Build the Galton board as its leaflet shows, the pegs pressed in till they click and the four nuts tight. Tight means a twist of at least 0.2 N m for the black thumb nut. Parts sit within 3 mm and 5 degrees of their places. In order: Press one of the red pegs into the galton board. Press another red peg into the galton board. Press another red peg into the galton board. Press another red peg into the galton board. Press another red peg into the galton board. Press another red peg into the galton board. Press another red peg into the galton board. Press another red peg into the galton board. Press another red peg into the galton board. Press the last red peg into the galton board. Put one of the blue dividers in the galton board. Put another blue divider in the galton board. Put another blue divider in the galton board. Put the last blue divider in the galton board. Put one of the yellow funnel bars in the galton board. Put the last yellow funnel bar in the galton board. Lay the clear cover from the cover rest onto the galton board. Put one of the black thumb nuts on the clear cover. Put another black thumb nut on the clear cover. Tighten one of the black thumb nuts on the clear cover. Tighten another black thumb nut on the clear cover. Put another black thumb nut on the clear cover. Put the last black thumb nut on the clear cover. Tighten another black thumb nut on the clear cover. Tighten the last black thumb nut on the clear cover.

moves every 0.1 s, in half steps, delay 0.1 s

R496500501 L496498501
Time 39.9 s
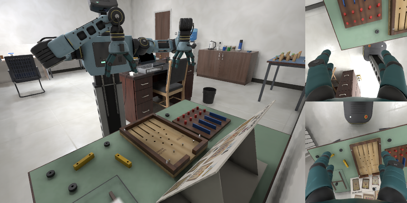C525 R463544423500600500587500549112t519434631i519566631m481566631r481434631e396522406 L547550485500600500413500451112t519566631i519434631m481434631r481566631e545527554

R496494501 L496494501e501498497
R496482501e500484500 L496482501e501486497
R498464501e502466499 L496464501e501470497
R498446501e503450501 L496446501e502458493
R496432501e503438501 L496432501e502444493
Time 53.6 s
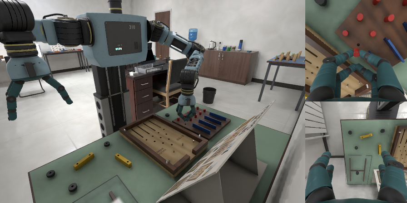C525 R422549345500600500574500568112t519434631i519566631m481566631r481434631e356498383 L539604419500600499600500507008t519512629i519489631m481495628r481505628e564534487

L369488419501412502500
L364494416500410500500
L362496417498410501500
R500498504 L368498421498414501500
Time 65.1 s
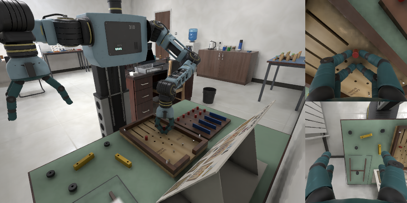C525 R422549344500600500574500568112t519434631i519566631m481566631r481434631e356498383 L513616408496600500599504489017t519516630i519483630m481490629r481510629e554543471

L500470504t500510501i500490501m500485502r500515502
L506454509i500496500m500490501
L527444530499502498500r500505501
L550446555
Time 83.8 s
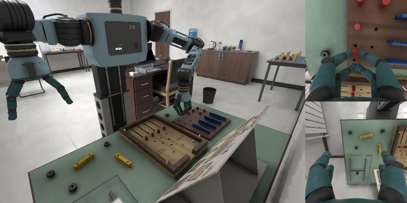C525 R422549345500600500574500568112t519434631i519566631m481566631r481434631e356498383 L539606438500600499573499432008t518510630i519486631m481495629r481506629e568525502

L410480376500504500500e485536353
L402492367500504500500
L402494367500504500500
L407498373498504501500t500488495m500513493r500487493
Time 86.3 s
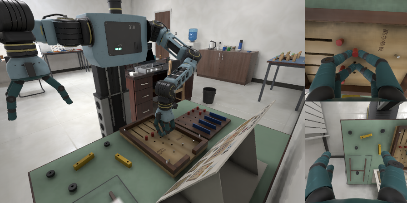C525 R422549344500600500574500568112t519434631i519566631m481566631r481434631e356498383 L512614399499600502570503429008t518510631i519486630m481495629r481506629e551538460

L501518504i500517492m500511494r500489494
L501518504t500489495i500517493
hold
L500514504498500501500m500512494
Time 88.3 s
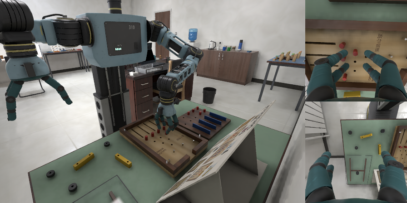C525 R422549344500600500574500568112t519434631i519566631m481566631r481434631e356498383 L517606403499600501568502427036t518526631i519474631m481475631r481525631e558535466

L623488615499512498500e567454631
L630496623499514498500
L634500626499514498500
L634500626500514500500
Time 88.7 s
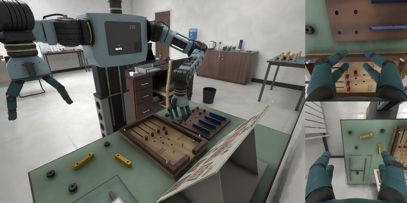C525 R422549345500600500574500568112t519434631i519566631m481566631r481434631e356498383 L537605421500600500563500423036t518526631i519474631m481474631r481526631e567527488

L631500624500512500500
L628500621500512500500
L614502609500510500500
L600506596499510498500
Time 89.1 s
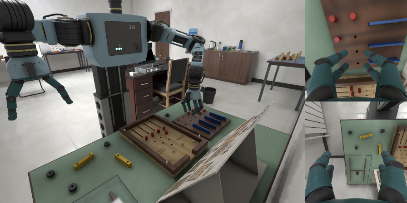C525 R422549345500600500574500568112t519434631i519566631m481566631r481434631e356498383 L558605440499600500558500418036t518526631i519474631m481474631r481526631e568520510

L573516570
L545528542499506498500
L521528522
hold
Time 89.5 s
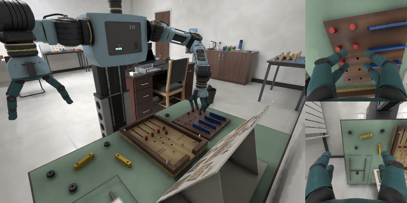C525 R422549345500600500574500568112t519434631i519566631m481566631r481434631e356498383 L567609449500600499555499416036t518526631i519474631m481474631r481526631e567517516

L501508504
hold
hold
hold
L498514501t500496500i500504500m500505500r500496500
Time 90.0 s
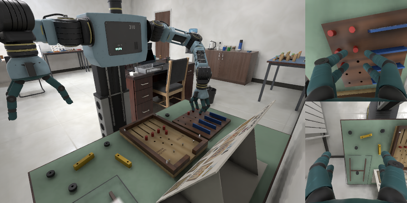C525 R422549345500600500574500568112t519434631i519566631m481566631r481434631e356498383 L567610449500600499555499416036t518526631i519474631m481474631r481526631e567518516

L498528501502498499500
L498536501t500496500i500504500r500496500
L498534501t500496500i500504500m500504500r500496500
L499522503500500500500t500496500i500504500m500504500r500496500
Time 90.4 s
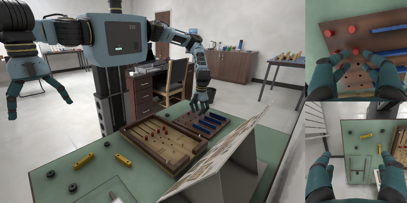C525 R422549344500600500574500568112t519434631i519566631m481566631r481434631e356498383 L567614449500600500555500417027t518521631i519478631m481479631r481521631e567520514

L499512503t500496500i500504500m500504500r500496500
Lt500496500i500504500m500504500r500496500
Lt500496500i500504500m500504500r500496500
Lt500496500i500504500m500504500r500496500
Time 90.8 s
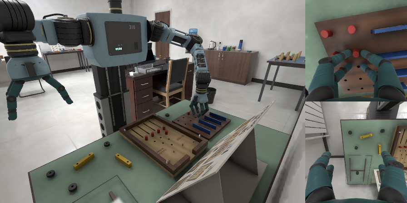C525 R422549345500600500574500568112t519434631i519566631m481566631r481434631e356498383 L567616449500600500555500417018t518516631i519482631m481484631r481517631e567520514

Lt500496500i500504500m500504500r500496500
Lt500496500i500504500m500504500r500496500
L498496501t500496500i500504500m500504500r500496500
L498478501t501500500i500501500m500501500r500499500
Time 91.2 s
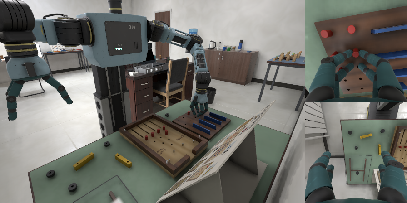C525 R422549345500600500574500568112t519434631i519566631m481566631r481434631e356498383 L567616449500600500555500417011t518513631i519485631m481488631r481513631e567520514

L497456499t500492497i500513495m500512495r500488495
L484432487500496500500t500485492i500525487m500522488r500478488
L464420469500494500500t500482490i500529484m500525485r500475485e509474494
L430434437500492500500t500484492i500526486m500519489r500481489e513496458
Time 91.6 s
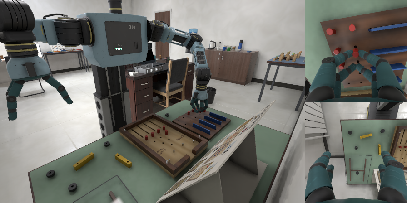C525 R422549345500600500574500568112t519434631i519566631m481566631r481434631e356498383 L565607447500600500556500417008t519511630i519487631m481495628r481506628e567518515

L400460411500492500500t500484492i500527486
L377484392500492500500i500527485m500519489r500481489
L367494383500492500500
L364496380498492501500
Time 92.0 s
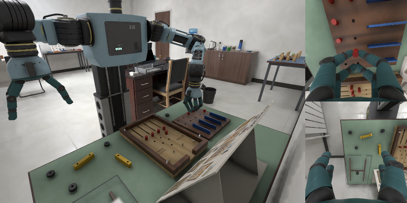C525 R422549344500600500574500568112t519434631i519566631m481566631r481434631e356498383 L549603432501600500560500420008t519511630i519487631m481495628r481506628e569522501

L362496380498490501500
L363498382498490501500
L363498382498490501500e446538347
L365498383498492501500
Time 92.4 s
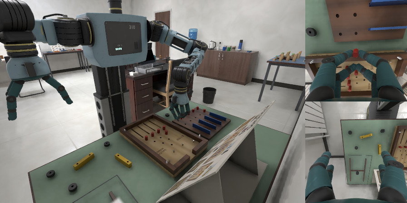C525 R422549344500600500574500568112t519434631i519566631m481566631r481434631e356498383 L527603412500600500564500423008t519511630i519487631m481495628r481506628e564530477

L371498388498492501500
L388508402498492501500
L409518422
L442532452498496501500
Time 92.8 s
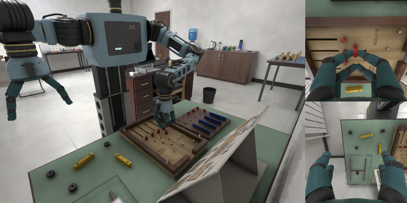C525 R422549344500600500574500568112t519434631i519566631m481566631r481434631e356498383 L509604396500600501567500426008t519511630i519487631m481495628r481506628e552534457

L469538476
L489532494498498501500
hold
hold
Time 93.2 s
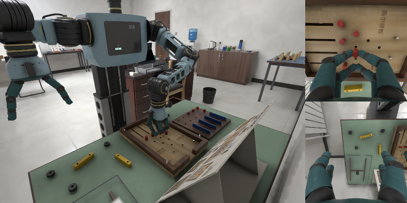C525 R422549344500600500574500568112t519434631i519566631m481566631r481434631e356498383 L505609392500600501568500427008t519511630i519487631m481495628r481506628e547537454

hold
hold
hold
Lt500484493i501528485
L501504502501500502500
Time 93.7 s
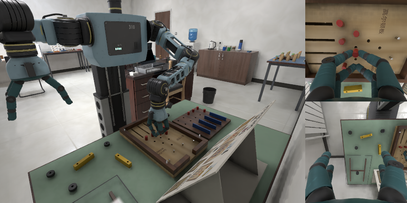C525 R422549344500600500574500568112t519434631i519566631m481566631r481434631e356498383 L505609392500600500568500427008t519511630i519487631m481495628r481506628e547537454

L501508502504500505500
L501512502507500508500
L503514501
L501514502i501526485
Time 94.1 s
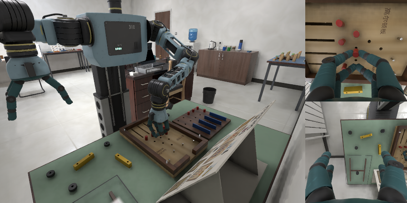C525 R422549344500600500574500568112t519434631i519566631m481566631r481434631e356498383 L505611392497600503568504427008t519511630i519487631m481495628r481506628e546538454

L501514502
L501514502
L501514502t500484493i501526486m500518490r500482490
L499514503
